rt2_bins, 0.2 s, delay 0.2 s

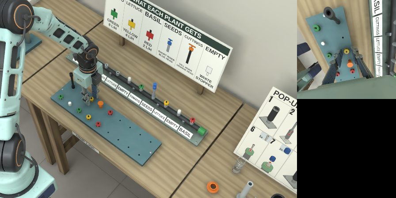R 466 106 36, 0 0 -100, 100 1 0, 34. Base. Camera -144 -575 1290, 49 33 -81, 62 -78 6

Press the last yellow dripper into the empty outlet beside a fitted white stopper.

0 128 128 128 128 128 128 255 128 128 128
